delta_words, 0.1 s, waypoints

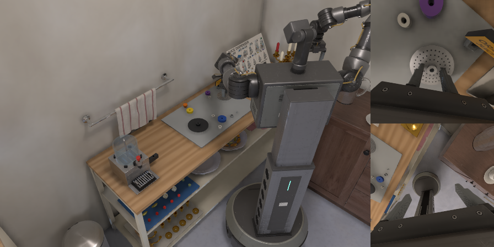R 677 918 1538, 0 100 0, 100 0 4, 110. L 238 1321 1806, 0 100 0, 46 0 89, 40. Base. Camera 2094, -2 66 75, 100 4 0

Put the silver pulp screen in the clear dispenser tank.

R right 0 L up 1 close 14 B500500499
